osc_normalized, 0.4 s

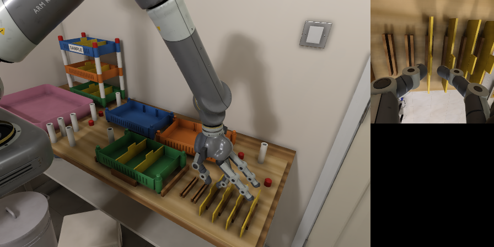R 468 -364 897, 0 -12 -99, 1 -99 12, 16, tips 0 -21 176, 30 125 157, 0 19 179, -30 125 157. Camera -60 -571 1422, 74 45 -50, 53 -85 3

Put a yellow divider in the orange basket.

[0.001, -0.006, -0.107, 0.000, 0.000, 0.000, 0.78, 0.000, 0.000, 0.000, 0.000, 0.000, 0.000, 0.000, 0.000, 0.000, 0.000, 0.000, 0.000]
